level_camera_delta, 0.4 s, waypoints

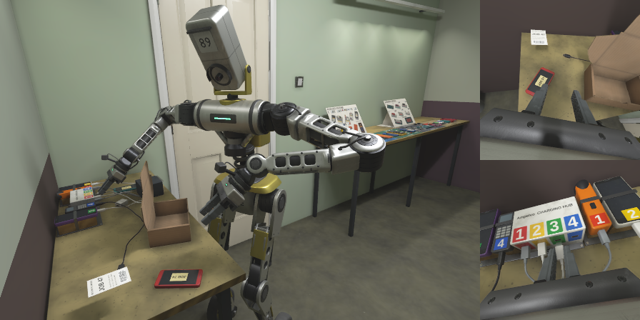R -656 466 1113, -62 69 -39, -53 0 85, 15. L -112 369 673, -75 64 -17, -22 0 98, 46. Base. Camera 523, -1 29 96, 100 3 0

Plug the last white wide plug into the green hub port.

R498500497500500501485 L500500500 B500500500
